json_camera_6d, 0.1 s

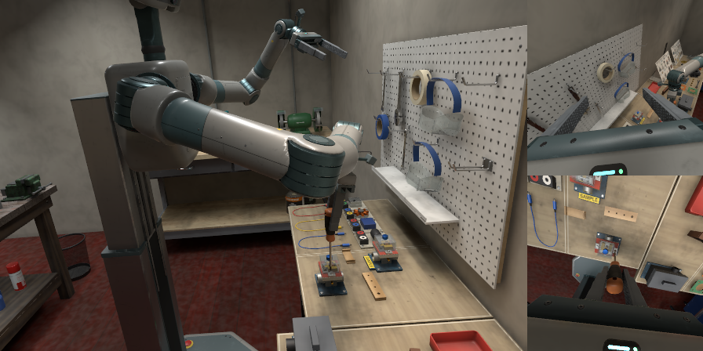R 196 138 997, -11 95 28, 9 29 -95, 33. L 259 -445 1280, 67 58 -47, -70 28 -65, 128. Base. Camera 700, -9 -94 -32
{"right": {"position": [0.196, 0.138, 0.997], "rotation": [0.991, 0.076, 0.114, 0.087, 0.293, -0.952], "gripper": 0.033}, "left": {"position": [0.259, -0.445, 1.280], "rotation": [0.247, -0.765, -0.595, -0.702, 0.282, -0.654], "gripper": 0.128}, "base": [0.000, 0.000, 0.000]}

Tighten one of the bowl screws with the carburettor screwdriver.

{"right": {"position": [0.198, 0.145, 1.000], "rotation": [0.991, 0.072, 0.112, 0.087, 0.289, -0.953], "gripper": 0.023}, "left": {"position": [0.259, -0.445, 1.280], "rotation": [0.246, -0.764, -0.596, -0.702, 0.284, -0.653], "gripper": 0.128}, "base": [0.000, 0.000, 0.000]}
